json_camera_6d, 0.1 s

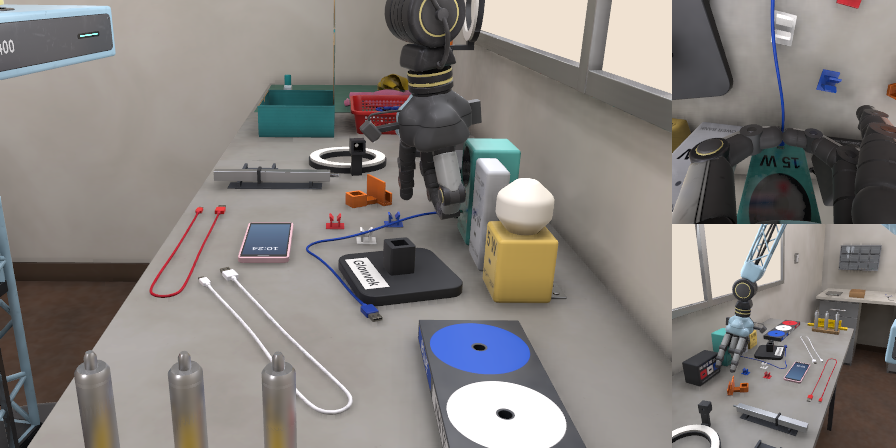R 154 -20 957, 15 90 40, -13 -38 91, 0, tips 0 -14 158, 30 102 173, 0 8 159, -30 101 173. Camera 351, 1 -94 -34
{"arm": {"position": [0.154, -0.020, 0.957], "rotation": [-0.981, 0.187, -0.060, -0.129, -0.384, 0.914], "gripper": 0.000, "thumb": [0.000, -0.014, 0.158], "index": [0.030, 0.102, 0.173], "middle": [0.000, 0.008, 0.159], "ring": [-0.030, 0.101, 0.173]}}

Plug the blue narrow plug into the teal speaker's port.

{"arm": {"position": [0.158, -0.021, 0.959], "rotation": [-0.980, 0.192, -0.056, -0.129, -0.393, 0.910], "gripper": 0.000, "thumb": [0.000, -0.010, 0.156], "index": [0.030, 0.102, 0.174], "middle": [0.000, 0.004, 0.158], "ring": [-0.030, 0.101, 0.173]}}
